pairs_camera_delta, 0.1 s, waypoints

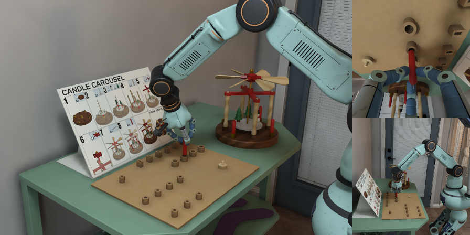R 32 75 1328, 29 73 62, -31 -54 78, 18, tips 0 -11 146, 11 11 146, -21 12 146. Base. Camera 1436, 2 -94 -35

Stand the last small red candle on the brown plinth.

position x=+0 y=-14 z=-5 rotation rx=+0.4 ry=+0.1 rz=-0.2 grip=-14 thumb thumb_x=+0 thumb_y=+6 thumb_z=-2 index index_x=-5 index_y=-8 index_z=-3 middle middle_x=+0 middle_y=+0 middle_z=+0 | base forward=+0 left=+0 turn_left=+0.0
